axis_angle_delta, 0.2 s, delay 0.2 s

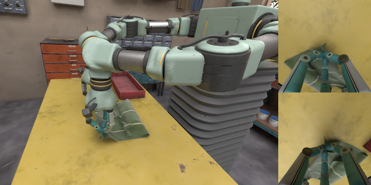R 605 -98 46, 0 0 -100, -100 0 0, 3, tips 0 -3 146, 9 7 146, -12 7 143. L 601 104 46, 0 0 -100, 100 0 0, 2, tips 0 6 146, 7 -6 146, -10 -4 144. Base. Camera 653 512 373, -36 -83 -42, -93 36 8

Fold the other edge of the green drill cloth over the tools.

right position: -0.1 -0.1 0.4; rotation: 0.28 0.91 -0.30 0.2; gripper: 0.1; thumb: 0.0 1.5 -0.9; index: -1.9 -1.3 -1.3; middle: 1.2 -0.6 -0.7
left position: -0.1 0.1 0.4; rotation: 0.10 0.95 0.31 0.2; gripper: 0.5; thumb: 0.0 -1.6 -1.0; index: -2.0 1.3 -1.5; middle: 1.6 0.8 -0.9
base: 0.0 0.0 0.0
